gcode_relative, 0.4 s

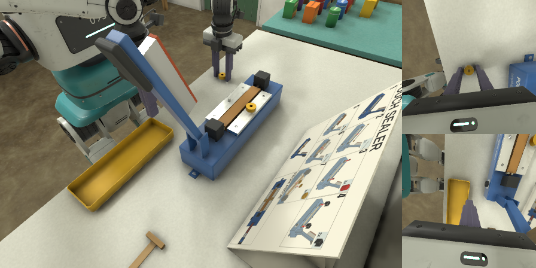R 383 -56 955, 0 0 -100, 100 7 0, 0. L 308 315 815, -1 0 -100, 100 8 0, 41. Camera 804 -300 1385, -48 46 -75, 74 67 -6

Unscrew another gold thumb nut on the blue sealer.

T1 G91 G1 X0.0 Y0.0 Z0.0 A0.0 B0.0 C0.0 S0.4
T2 G91 G1 X-0.3 Y0.0 Z7.6 A0.0 B0.0 C0.0 S43.7
